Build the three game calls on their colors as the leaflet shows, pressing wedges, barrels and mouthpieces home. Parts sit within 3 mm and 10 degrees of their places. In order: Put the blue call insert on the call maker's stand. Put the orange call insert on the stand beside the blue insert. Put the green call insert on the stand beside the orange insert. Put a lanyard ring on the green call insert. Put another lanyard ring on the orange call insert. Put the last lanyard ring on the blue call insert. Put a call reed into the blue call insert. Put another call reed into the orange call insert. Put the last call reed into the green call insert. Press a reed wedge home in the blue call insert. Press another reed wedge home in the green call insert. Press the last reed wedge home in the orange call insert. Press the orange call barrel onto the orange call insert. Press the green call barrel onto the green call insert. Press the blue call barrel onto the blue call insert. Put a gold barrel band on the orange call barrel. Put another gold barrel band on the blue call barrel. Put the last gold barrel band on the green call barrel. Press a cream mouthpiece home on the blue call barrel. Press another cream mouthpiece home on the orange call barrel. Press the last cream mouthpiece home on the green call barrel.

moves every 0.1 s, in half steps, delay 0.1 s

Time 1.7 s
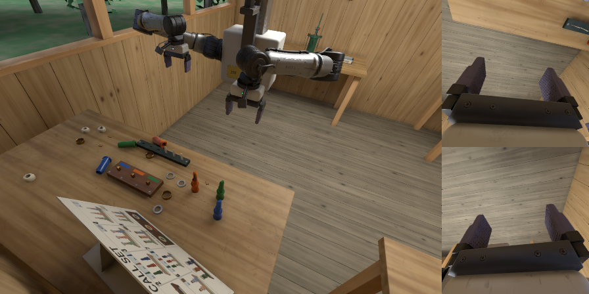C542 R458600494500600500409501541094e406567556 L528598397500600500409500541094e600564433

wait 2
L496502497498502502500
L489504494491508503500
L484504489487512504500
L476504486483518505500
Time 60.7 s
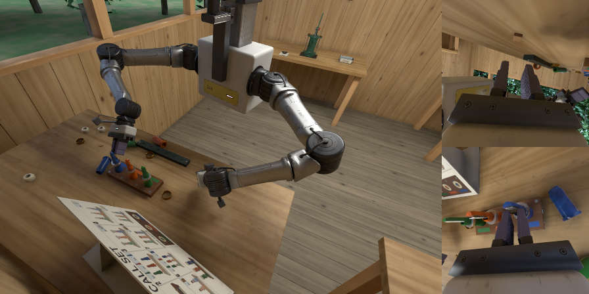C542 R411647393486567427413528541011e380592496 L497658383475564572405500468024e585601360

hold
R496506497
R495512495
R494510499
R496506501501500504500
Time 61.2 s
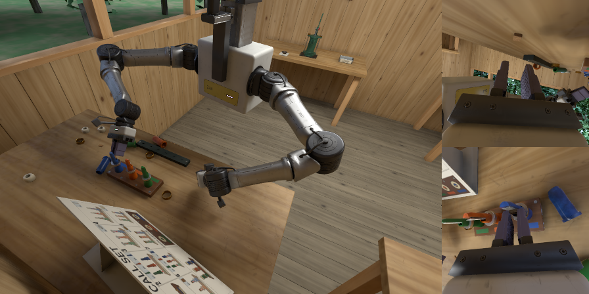C542 R410648392486567427413527541011e380593495 L497658383475564572405500468024e585601360

R500504502513500529500e511474469
R504504501524500549500
R504506499518500538500
R502512500
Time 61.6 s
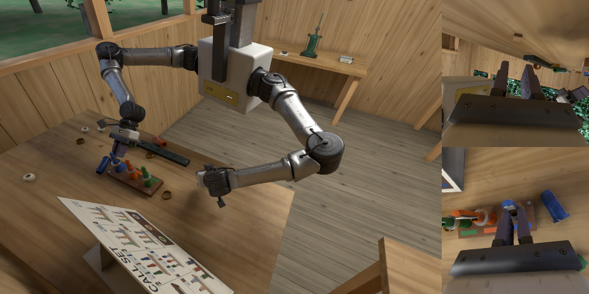C542 R410649392471569434410503543011e383589489 L497658383475564572405500468024e585602360

R500522500502500502500
R499524496 L500504500
R499524496 L506524499500498500500
R500522500 L512544502
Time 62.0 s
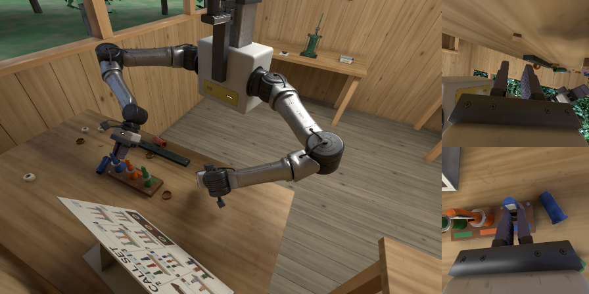C542 R410651392468568433410500543011e384590487 L497660383475564572406500467024e586602360

R501506504 L510548504500498500500e496514499
R501492504 L504538501e494508499
R500490502 L502520500e496506499
R500492500 Le496500499
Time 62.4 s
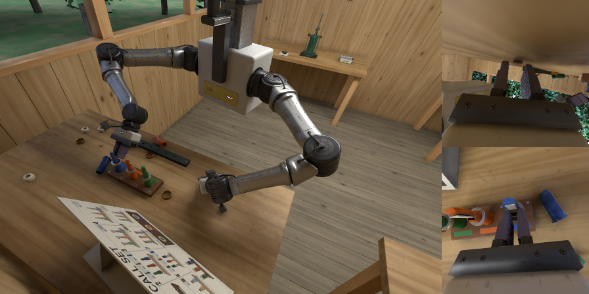C542 R410650392469569435410500543011e384589487 L499668383474564572406500466024e585605360

hold
hold
hold
hold
hold
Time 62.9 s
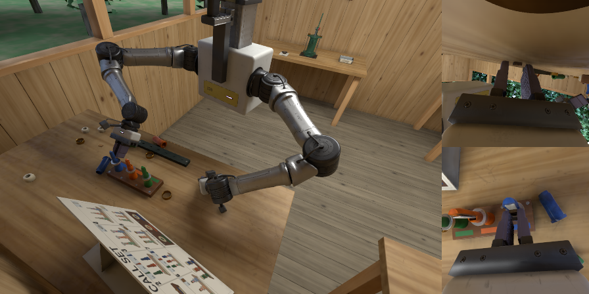C542 R410650393469569435410500543011e384589487 L499668383474564572406500466024e585605360

R502498502
hold
hold
hold
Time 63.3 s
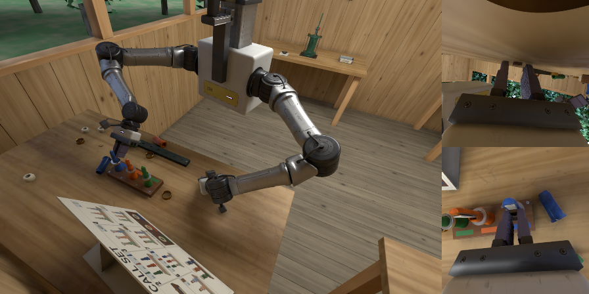C542 R411649393469569435410500543011e383588487 L499668383474564572406500466024e585605360

R500506500
R500510500500500500510 L500500500500500500476
hold
hold
hold
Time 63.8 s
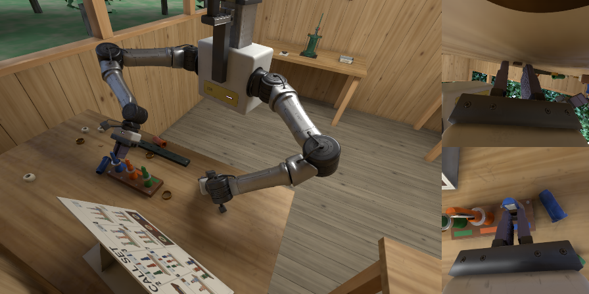C542 R411651393469569435410500543011e383589487 L499668383474564572406500466021e585605360

hold
hold
R501500504500502500503 L498498500498500500500
R503492519499510494500 L486484500489502504500
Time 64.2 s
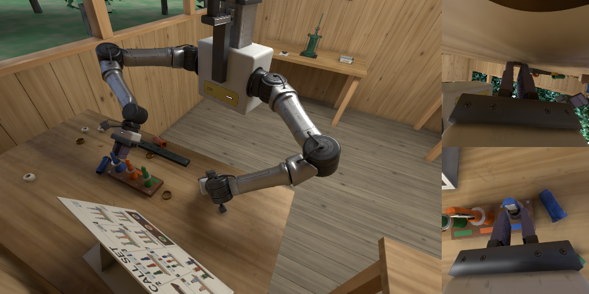C542 R411651393469569435410500543024e383589487 L499668383474564572406500466011e585605360

R503486531497522483500 L470470499476504510500
R488492532493544470500e490508523 L437464499452508518500
R475502528489562458500e490520523 L411466497429512524500
R469504525485570455500e490530523 L395462494414516526500
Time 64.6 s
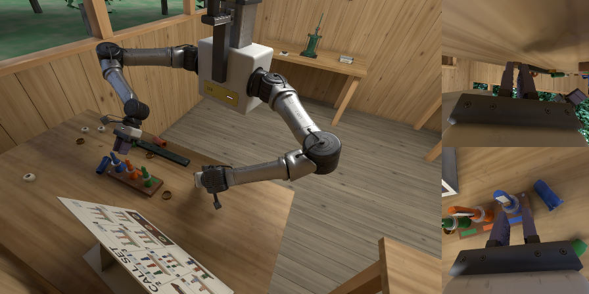C542 R410649398467572439420512558024e382590491 L492663383471575559405487470011e582600359

R469504525485572459500e493530517 L391458496408518525500
R472504524482572462500e494524513 L389454495407520521500
R470506523482572464500 L390454493406520514500
R469504525480576464500 L392454492409520511500
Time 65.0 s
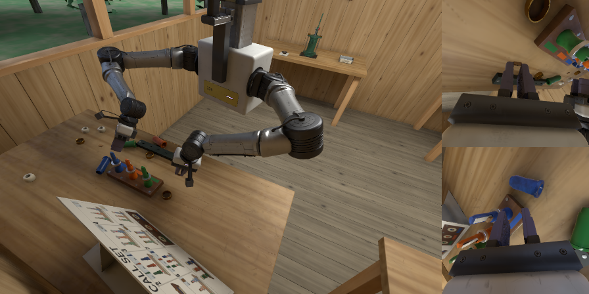C542 R404650403460577450467539586024e380596494 L469654382460592508408460502011e560582358

R469506525477580466500 L398458491412516505500
R469506525477582470500 L420472484429512502500
R469504527474582473500 L446492472453508502500
R471504526471582477500 L474506473476502500500
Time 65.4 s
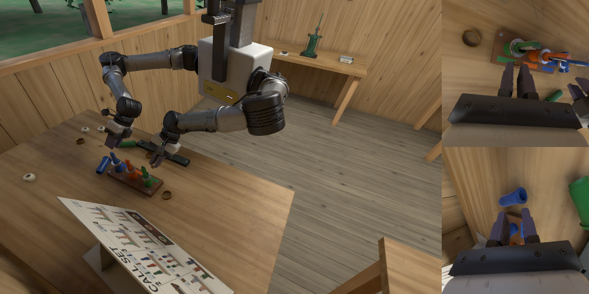C542 R397651409455581462530553579024e380602497 L448646381454579459413468537011e533572365

R471504526471584479500e498518510 L492506486490500498500
R469504525471584481500
R467504525468584484500
R469504527467584490500
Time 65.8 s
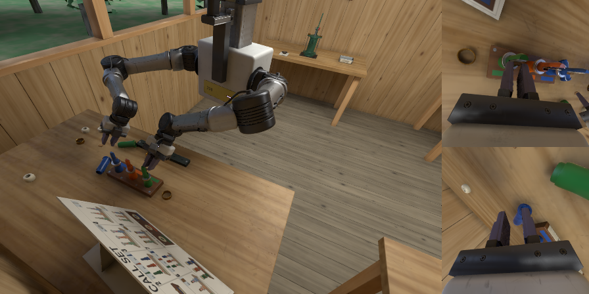C542 R390651414449582476576557533024e380607499 L444646377453574451413473542011e529573366

R469504527466584494500
R469504525464584496500
R467502525462584498500
R469502527461584501500e499502506
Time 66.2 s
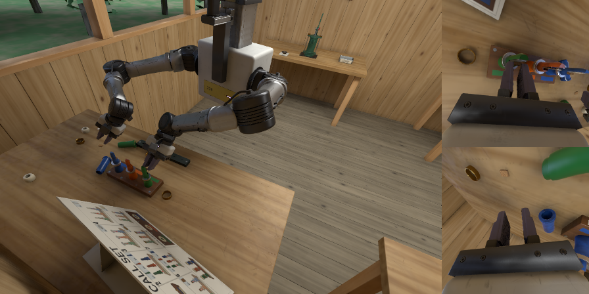C542 R384652420443581489579551467024e380613501 L444646377453574451413473542011e529573366

R469504527461582505500e498484500
R469502525460580509500e496470497
R469502525457580513500e497470495
R469504525457580515500e497468493
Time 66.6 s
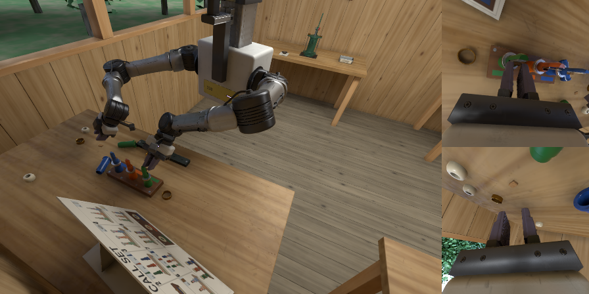C542 R376653427437578504534532412024e379609502 L444646377453574451413473542011e529573366

R472510524457576517500e497468495
R479516517462564518500e499482492 L500498500
R490526509473546514500e504504487
R499524504485526507500e504508489
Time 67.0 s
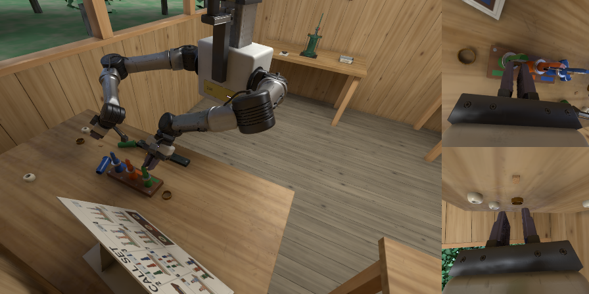C542 R371655431434573515486508401024e379605501 L444646377453574451413473542011e529573366

R500512500493510503500e501498496
Re501500496
R500498500
hold
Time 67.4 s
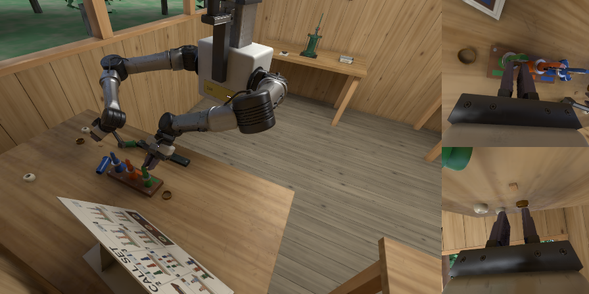C542 R371658431433572518474500403024e380606499 L444646377453574451413473542011e529573366

L498506498
L497512495
L499512494
L503506494
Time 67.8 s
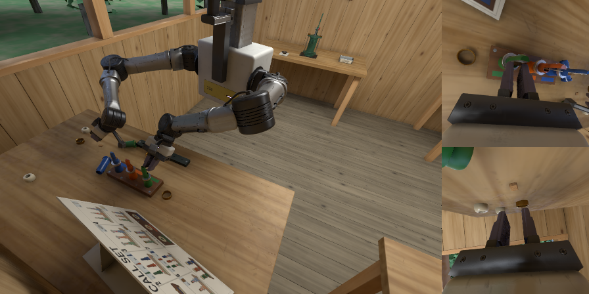C542 R371658431433572518474500403024e380606499 L444647377453574451413473542011e529574366

L504504499491500482500
L502506502479500456500
L495508503479500456500e427466546
L495510503490500478500
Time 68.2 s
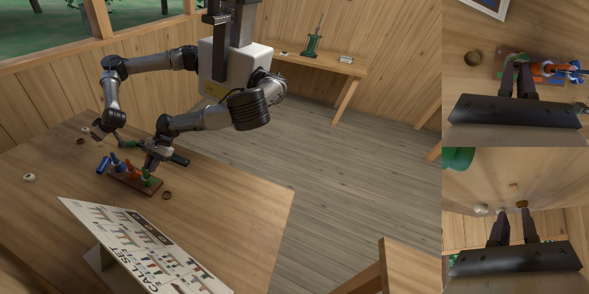C542 R371658431433572518475500403024e380606499 L444649376464576446411489543011e523571369

L500516500
L503526496
R498514498500504500500 L500526498
R497536495500512500500 L500524498
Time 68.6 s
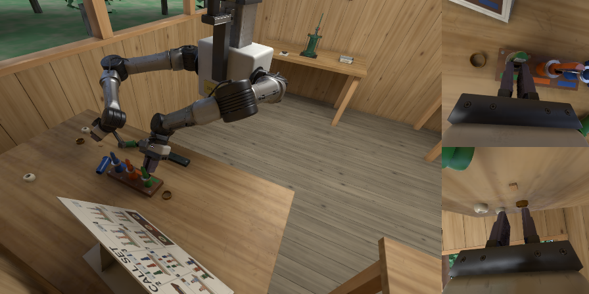C542 R371658431433572518474500403024e380607499 L444651376471575441410499544011e517570373

R501548496500512500500 L502510500505500497500
R500542498 L502494502
R500528502 L502488502
L500488502
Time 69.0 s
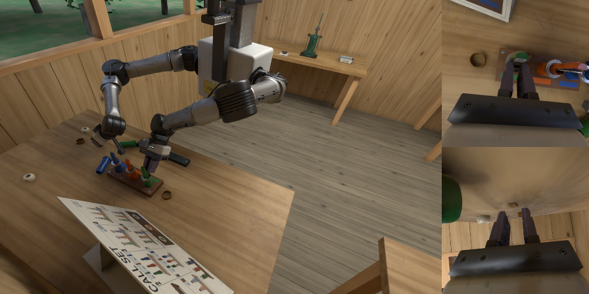C542 R370667430434572522468500405024e381611496 L444651376472576442410500544011e517570373

R500502498
hold
hold
hold
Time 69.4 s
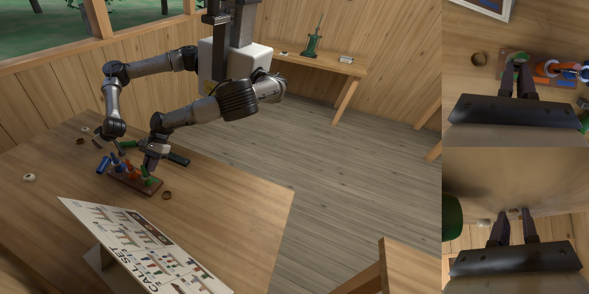C542 R370668430434572522468500405024e381612496 L444649377472577442410500543011e518569373

hold
hold
L500500502
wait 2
L500506502
L500510502500500500510
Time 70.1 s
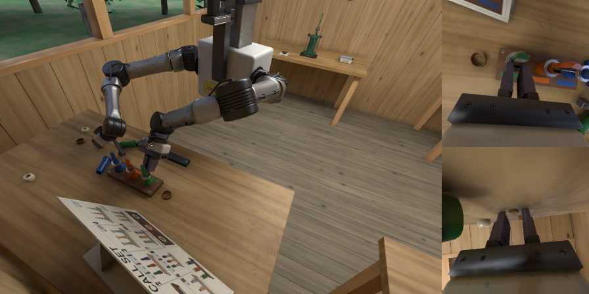C542 R370668430434572522468500405024e381612496 L444649377472577442410500543011e518569373

L500508500
hold
hold
hold
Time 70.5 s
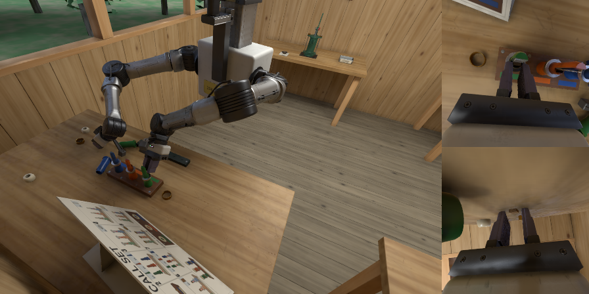C542 R370668430434572522468500405024e381612496 L444651377472577442410500543018e517570373

hold
R502496500 L504498503500500500539
R502480502500496500500 L515488509504500499500
R501462504500490500500 L532474512509500495500
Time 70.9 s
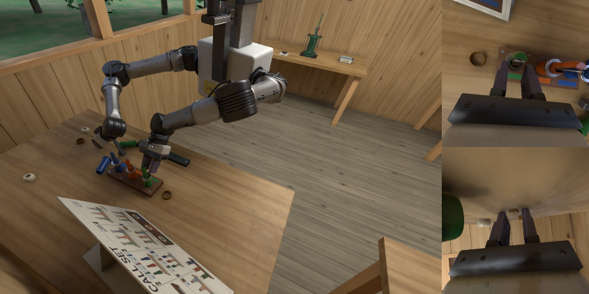C542 R370668430434572522468500405024e381612496 L444651377472577442410500543030e518570373

R501454506500486500500 L557462489520500491500
R501458506500488500500 L575458464529500485500
R502476500 L588454446536500482500
R500492500500498500500 L593452445538500482500
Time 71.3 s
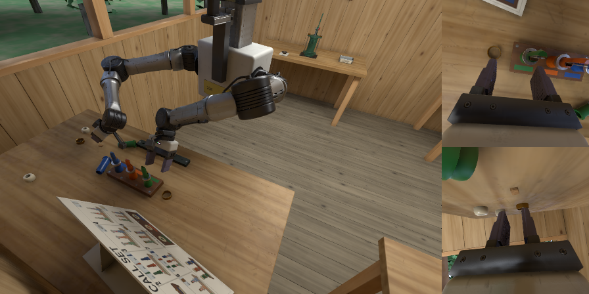C542 R371659431432572516477500403024e379607500 L458642373479587456410500544060e538563367

L595450445540500482500
L592450447538500482500
L588450448536498482500e590502493
L581454453533500483500e573500498
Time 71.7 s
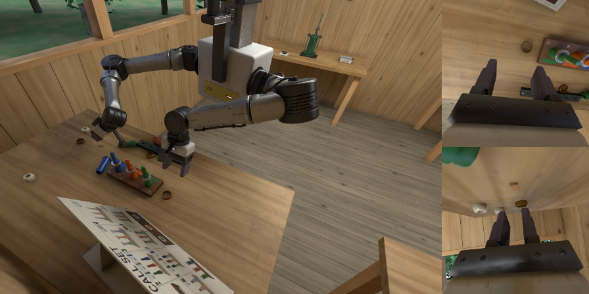C542 R371658431432572516477500403024e379607501 L475633363489597479410500544060e557562364

L563464462527500486500
R500500500 L543476475518500491500
L520488487509500493500
L507498495
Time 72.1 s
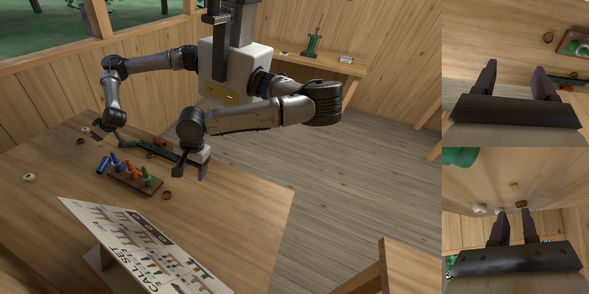C542 R371658431432572516477500403024e379606500 L489625355499600499410499544060e569563363

hold
hold
L500500500
hold
hold
L500500498
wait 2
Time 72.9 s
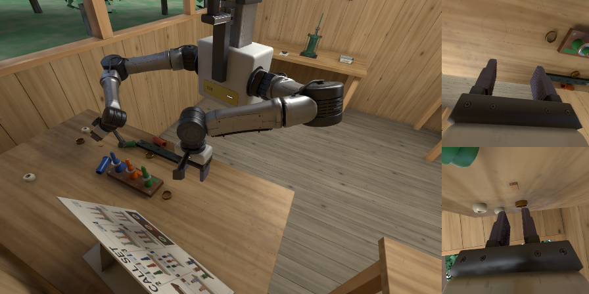C542 R371658431432572516477500403024e379606500 L490624354500600500410500544060e570563363

hold
R499524496
R497546491500498500500
R499550494
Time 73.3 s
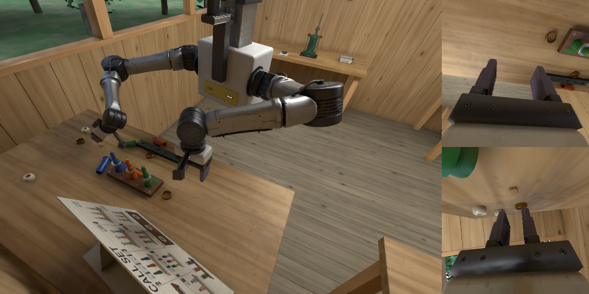C542 R371662431432572516478500403024e380607500 L490625354500600500410500544060e570563363

R500538498500498500476e503512492
R500520500
hold
hold
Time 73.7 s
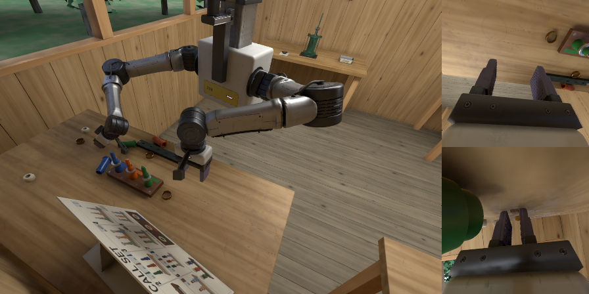C542 R371668430432572515479500402013e380611498 L490625354500600500410500544060e570563363

hold
hold
R502498498502498500500
R509486493509488495500
R517474487516472491500
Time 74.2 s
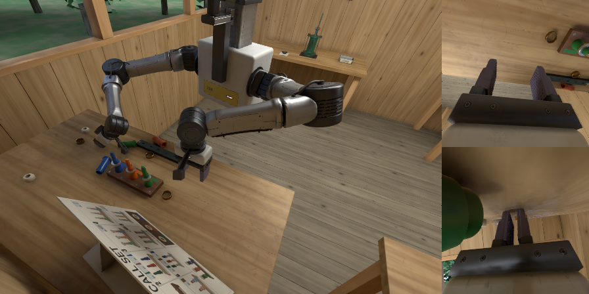C542 R371668430432572515479501402011e380610498 L490625354500600500410500544060e570563363

R528474478527448484500
R541482473538430480500
R548486468542420481500
R548486466541416485500e503466484
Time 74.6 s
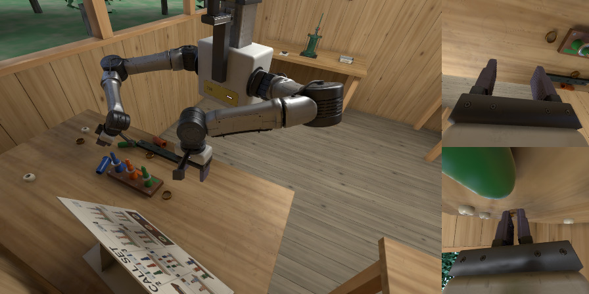C542 R377663426436577506515520403011e380605497 L490625354500600500410500544060e570563363

R546484467538414490500e502464486
R546484467536412492500e502464488
R548486468535410496500
R548484468532410501500
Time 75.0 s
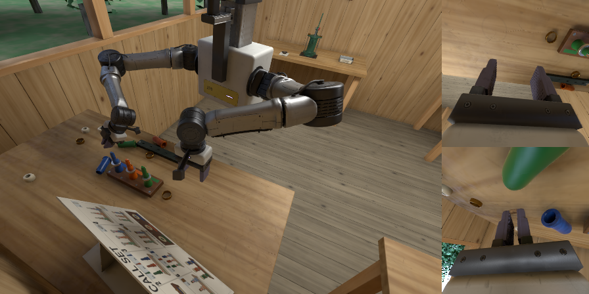C542 R388660418445583488575542448011e381596494 L490625354500600500410500544060e570563363

R547484465530410505500
R547482465527410509500
R548482466524410512500e506464487
R548484468523410518500e509460483
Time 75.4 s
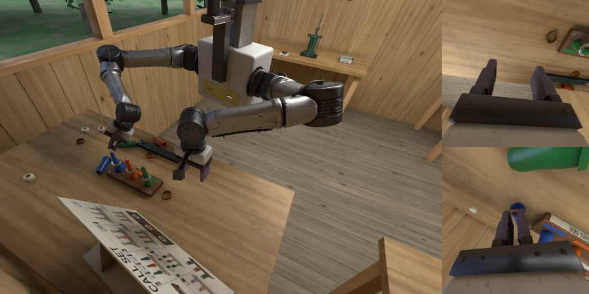C542 R399656410455585472585551515011e382590491 L490625354500600500410500544060e570563363

R548482468521410522500
R547482465518410525500
R547482465515410529500
R548482466513410533500e514464480
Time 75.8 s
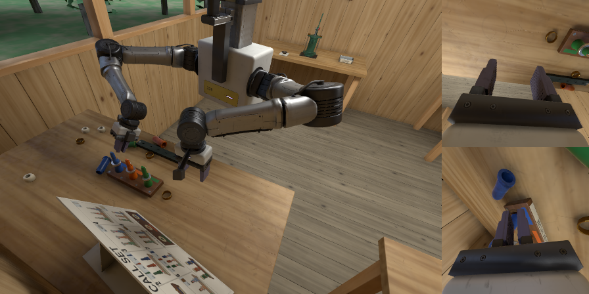C542 R408653404463583458553556564011e384585488 L490624354500600500410500544060e570563364

R548482468510412536500e518458477
R548480468507414542500
R548482468504416545500
R548480468502418547500
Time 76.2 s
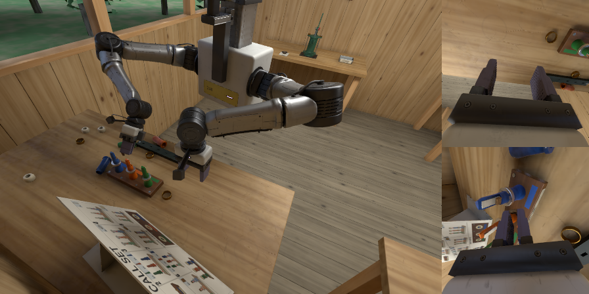C542 R418649397473578443486555582011e387577483 L490625354500600500410500544060e570563363

R545482465499422551500
R539486464497428550500e516490476
R522498465497444540500e507516481
R503510468497464528500e498530489
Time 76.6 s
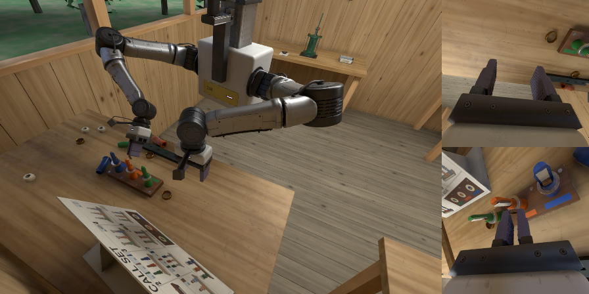C542 R428645390483570430426538556011e392572477 L490624354500600500410500544060e570563363

R495510479499482516500e497524493
Re498510498
hold
hold
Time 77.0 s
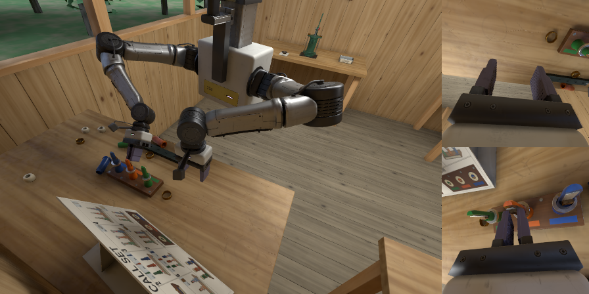C542 R428646385486567427413527541011e391576476 L490624354500600500410500544060e570563363

R496506497
R495512495
R494510499
R495504503501500504500
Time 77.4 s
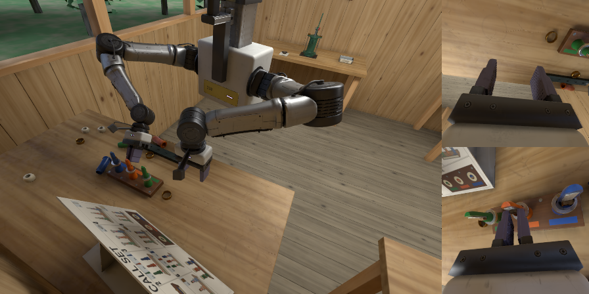C542 R427648384486567427413527541011e391578476 L490625354500600500410500544060e570563363

R498504502512500526500
R502506500522500548500
R506508499518502538500e538480454
R504512501507502515500e509514483
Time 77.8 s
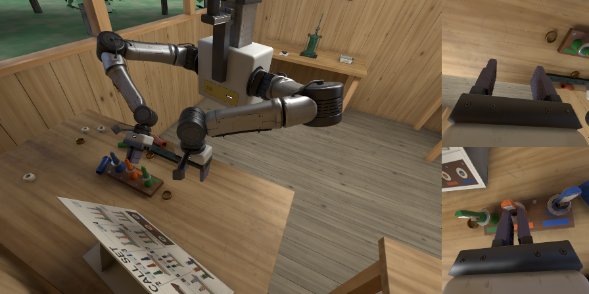C542 R427649385471569434410503543011e398572468 L490624354500600500410500544060e570563363

R500522500e497528493
R499524496
R500524498
R502520502
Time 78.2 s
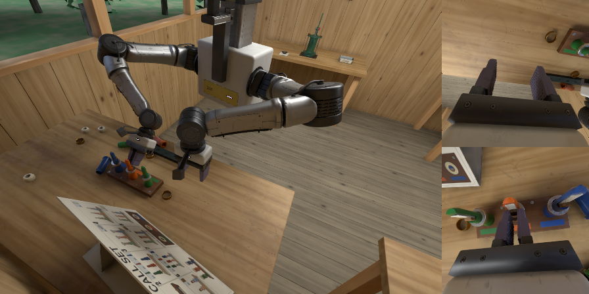C542 R427651384468567434410500544011e397576467 L490624354500600500410500544060e570563363

R501504504
R501490504
R501488504
R502490502
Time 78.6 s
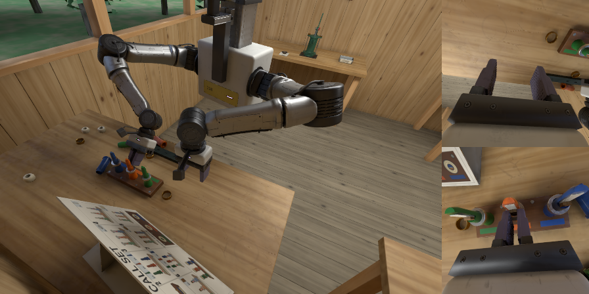C542 R428651385468569435410500543011e397575467 L490625354500600500410500544060e570563363

hold
hold
hold
R500506500
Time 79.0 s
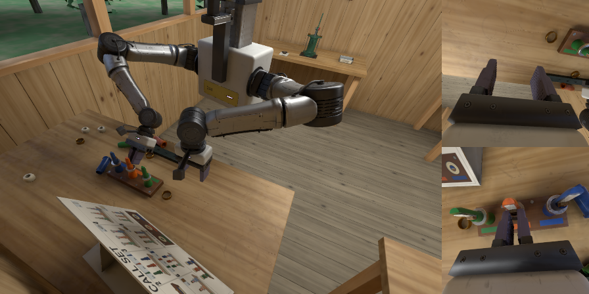C542 R428649385469569435410500543011e397574468 L490624354500600500410500544060e570563363

R500510500500500500510
R500508500
hold
hold
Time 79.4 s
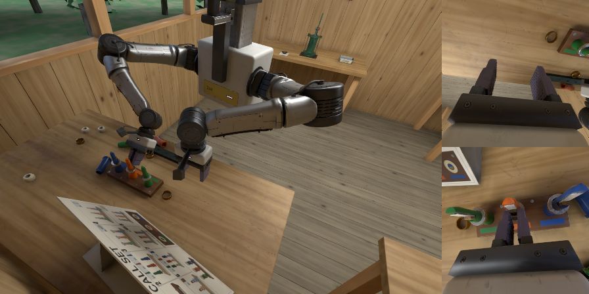C542 R428651385469569435410500543018e397575467 L490624354500600500410500544060e570563363

hold
hold
R501500504500500498516
R508492524500504490500
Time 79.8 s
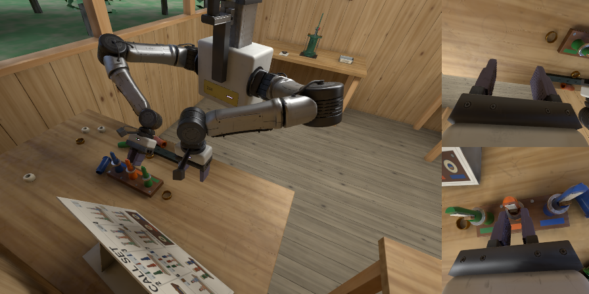C542 R428651385469569435410500543029e397575468 L490625354500600500410500544060e570563363

R515486545498512475500
R513494567495526446500
R510504581494542418500e435546596
R511506589498552404500e436552611
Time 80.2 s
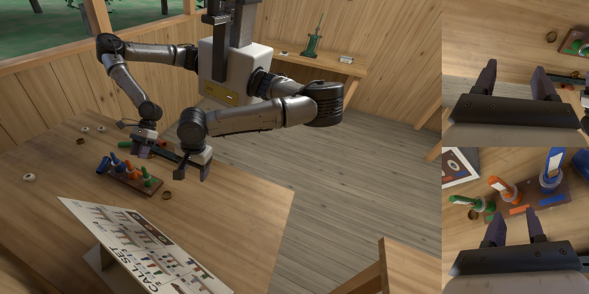C542 R431649398484576437426533559037e387580482 L490625354500600500410500544060e570563363

R513506591503554401500e445554618
R513506591511556400500e455552620
R510504593517558399500e467544622
R510502593525558401500
